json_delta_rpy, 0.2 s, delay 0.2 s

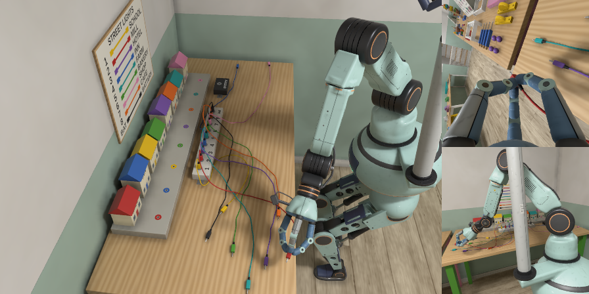R 290 512 871, 23 79 -57, -16 -55 -82, 1, tips 0 -3 142, 10 3 145, -11 3 145. Base. Camera 389 1077 1790, 11 -71 -69, -99 -13 -2

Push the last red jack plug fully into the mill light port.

{"arm": {"grip": 0.17, "index": {"index_x": 0.0, "index_y": 1.1, "index_z": 0.0}, "middle": {"middle_x": 1.1, "middle_y": 1.3, "middle_z": 0.0}}, "base": {"forward": 24.5, "left": 0.0, "turn_left": 0.0}}
